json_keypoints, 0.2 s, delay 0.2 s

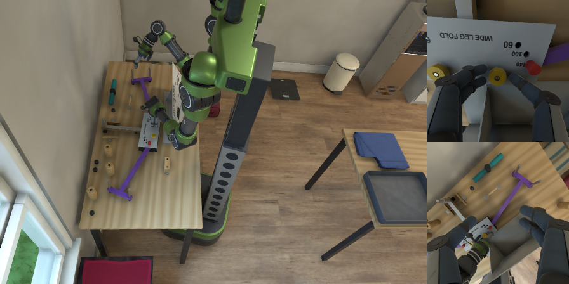R 482 -287 1163, 25 -11 -96, -34 -94 2, 71, tips 0 -45 146, 12 44 147, -12 43 147. L 354 -139 865, -1 3 -100, 15 -99 -3, 36, tips 0 27 145, 12 -26 146, -12 -26 147. Base. Camera -8 1052 2446, 0 -59 -81, -97 -20 15
{"right": {"points": [452.5, -273.9, 1278.3, 497.6, -243.8, 1161.9, 467.1, -329.7, 1163.6], "thumb": [0.0, -44.7, 145.5], "index": [11.5, 43.8, 146.8], "middle": [-11.5, 43.5, 146.8]}, "left": {"points": [355.3, -142.4, 985.1, 357.9, -166.6, 864.3, 349.4, -111.3, 866.0], "thumb": [0.0, 27.2, 145.0], "index": [11.5, -25.6, 146.2], "middle": [-11.5, -26.2, 146.9]}, "base": [0.0, 0.0, 0.000]}

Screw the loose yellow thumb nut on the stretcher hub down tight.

{"right": {"points": [452.6, -274.0, 1278.3, 497.8, -243.7, 1161.9, 467.1, -330.1, 1163.6], "thumb": [0.0, -44.5, 145.8], "index": [11.5, 44.3, 146.7], "middle": [-11.5, 43.9, 147.1]}, "left": {"points": [355.5, -142.8, 983.5, 366.3, -165.9, 863.0, 341.7, -116.4, 864.0], "thumb": [0.0, 26.9, 144.9], "index": [11.5, -25.7, 146.2], "middle": [-11.5, -26.1, 147.0]}}
